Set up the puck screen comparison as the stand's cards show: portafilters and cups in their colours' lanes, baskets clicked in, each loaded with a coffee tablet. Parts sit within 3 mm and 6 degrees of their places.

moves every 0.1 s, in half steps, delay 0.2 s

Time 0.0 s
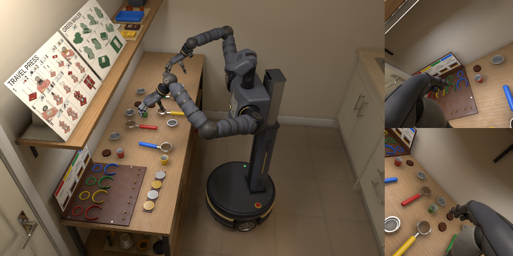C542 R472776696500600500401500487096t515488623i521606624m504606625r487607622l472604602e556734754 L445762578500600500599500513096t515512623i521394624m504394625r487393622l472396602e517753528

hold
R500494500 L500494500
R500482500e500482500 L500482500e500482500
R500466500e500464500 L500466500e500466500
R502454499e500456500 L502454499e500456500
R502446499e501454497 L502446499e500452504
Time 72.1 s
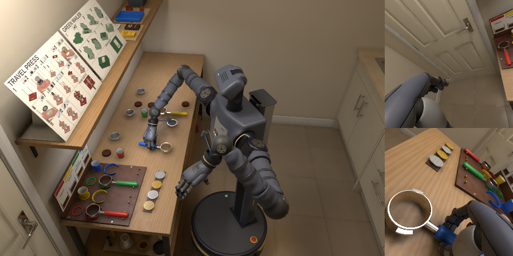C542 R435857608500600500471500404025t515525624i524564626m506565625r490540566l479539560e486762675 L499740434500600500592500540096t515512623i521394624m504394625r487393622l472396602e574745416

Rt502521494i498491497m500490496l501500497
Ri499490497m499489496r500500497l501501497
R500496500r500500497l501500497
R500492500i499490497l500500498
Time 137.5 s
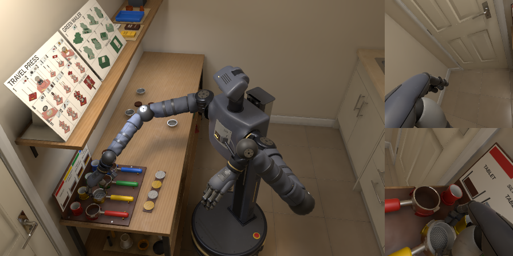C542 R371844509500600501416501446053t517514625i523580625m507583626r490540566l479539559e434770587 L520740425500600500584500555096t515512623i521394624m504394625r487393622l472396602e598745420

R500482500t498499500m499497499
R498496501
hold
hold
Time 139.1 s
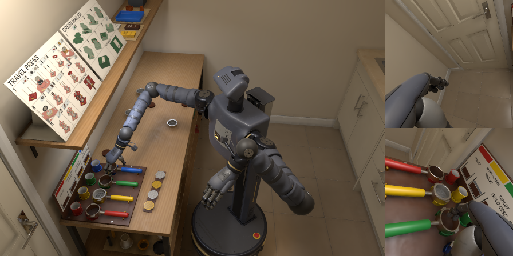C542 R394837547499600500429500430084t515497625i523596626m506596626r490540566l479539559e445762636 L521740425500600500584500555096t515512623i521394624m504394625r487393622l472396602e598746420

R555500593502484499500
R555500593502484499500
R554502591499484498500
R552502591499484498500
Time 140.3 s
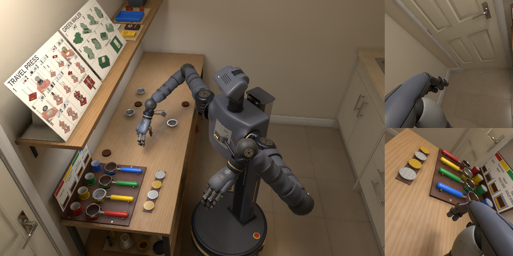C542 R429837608500600500458500409084t515497625i523596626m506596626r490540566l479539559e498759674 L521740425500600500584500555096t515512623i521394624m504394625r487393622l472396602e598746420

R552500591500484500500
R552500591500484500500
R553502593502484499500
R553500593502484499500
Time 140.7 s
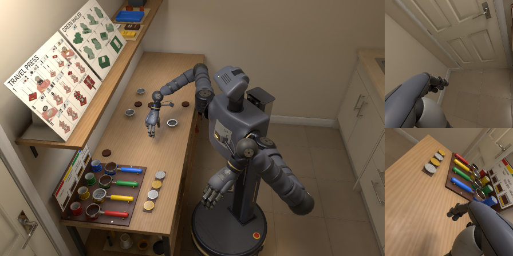C542 R443837630499600499470499404084t515497625i523596626m506596626r490540566l479539559e517760676 L521740425500600500584500555096t515512623i521394624m504394625r487393622l472396602e598746420

R552500591502484499500
R552502591500486500500
R551508588499488498500
R547516578501488497500
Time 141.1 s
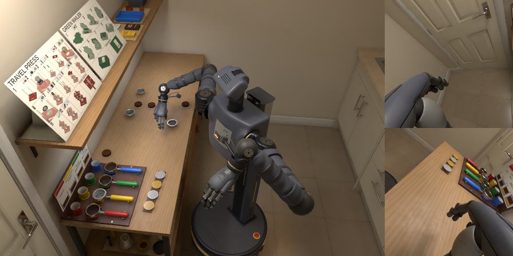C542 R455837650499600500481499402084t515497625i523596626m506596626r490540566l479539559e529761675 L521740425500600500584500555096t515512623i521394624m504394625r487393622l472396602e598746420

R532524556502492499500
R517526532502496499500
R507516512
R501506504
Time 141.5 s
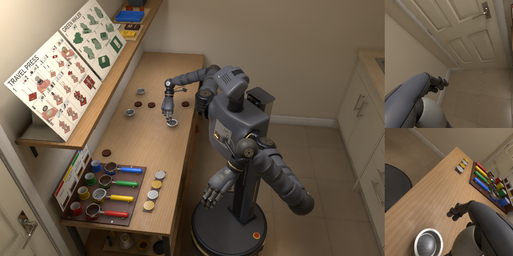C542 R462841662500600499487499401084t515497625i523596626m506596626r490540566l479539559e532763674 L521740425500600500584500555096t515512623i521394624m504394625r487393622l472396602e598746420

hold
hold
R499516498
R499536496
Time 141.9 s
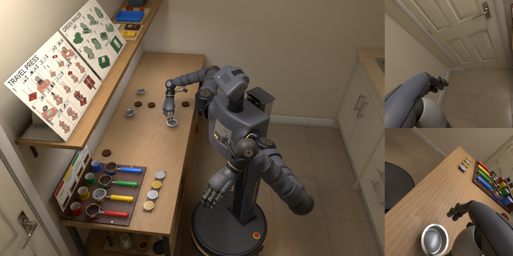C542 R462843663500600500488500401084t515497625i523596626m506596626r490540566l479539559e531763674 L521740425500600500584500555096t515512623i521394624m504394625r487393622l472396602e598746420

R499548498
R500550500
R500538500
R500524500
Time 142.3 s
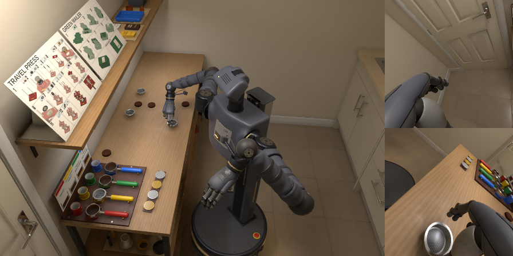C542 R462850663500600500487500401084t515497625i523596626m506596626r490540566l479539559e529767674 L521740425500600500584500555096t515512623i521394624m504394625r487393622l472396602e598746420

hold
hold
R501500497
hold
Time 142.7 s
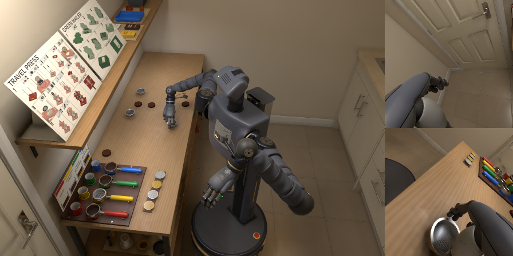C542 R462855663500600500488500401084t515497625i523596626m506596626r490540566l479539559e528769674 L521740425500600500584500555096t515512623i521394624m504394625r487393622l472396602e598746420

R500500500t500502500i500496500m500496500
Rt500503500
Ri500496500m500495500
Rt500503500i500496500m500495500
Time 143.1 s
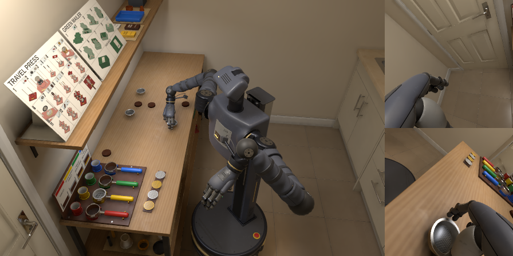C542 R462855663500600500487500401079t515499625i523593625m506593626r490540566l479539559e528769674 L521740425500600500584500555096t515512623i521394624m504394625r487393622l472396602e598746420

Ri500496500m500495500
Rt500503500i500496500m500495500
Ri500495500m500495500
Rt500502500i500495500m500495500
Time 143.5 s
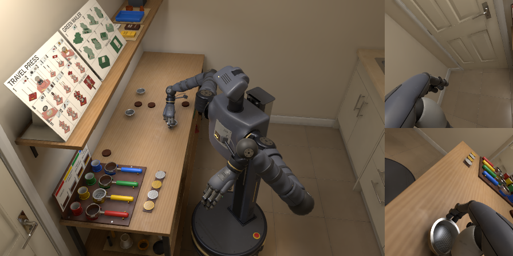C542 R462855663500600500487500401072t515502625i523589625m506588626r490540566l479539559e528769674 L521740425500600500584500555096t515512623i521394624m504394625r487393622l472396602e598746420

Rt500502500i500495500m500495500
Ri500495500m500495500
Rt500498500i500501500m500495500
Ri501500500m500499500
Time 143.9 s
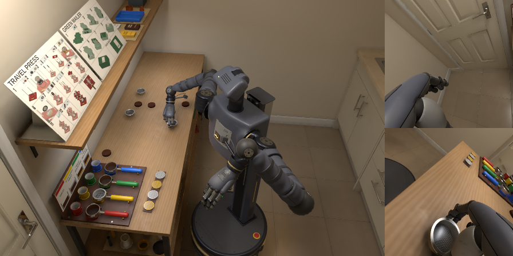C542 R462855663500600500487500401065t515504625i523584625m506582626r490540566l479539559e528769674 L521740425500600500584500555096t515512623i521394624m504394625r487393622l472396602e598746420

Rt500506500i500498500m500499499r500500499
Rt500513500i500494500m500497499r500500497l500500498
Rt500517500i499493500m500494499l501500497
Rt500513500m500493499r500500497
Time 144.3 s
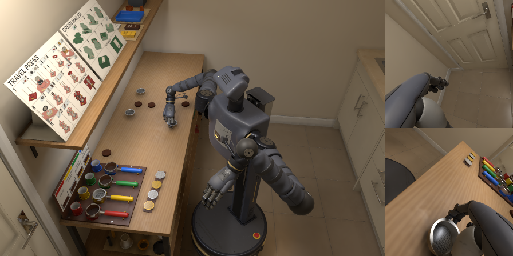C542 R462855663500600500487500401064t515503625i524583626m506581625r490540566l479539559e528769674 L521740425500600500584500555096t515512623i521394624m504394625r487393622l472396602e598746420

R500498500t501514499i499491499m500491498r500500497l501501498
R500488500r500500497l501500498
R500476500r500500497l500500498
R498454494500504500500m500494499r500500497l500500498
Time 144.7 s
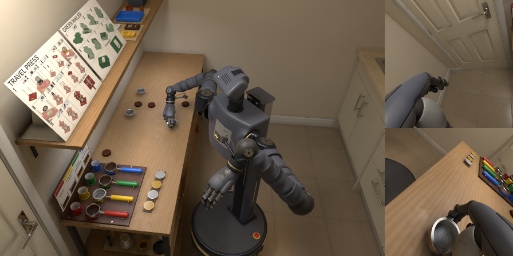C542 R462854663500600500488500401058t515507624i524581625m506579625r490540562l479540556e529769674 L521740425500600500584500555096t515512623i521394624m504394625r487393622l472396602e598746420

R492436486500506500500
R478426466500510500500t500513500i500493500r500501497l500501498
R461428444500514500500
R448446426500516500500
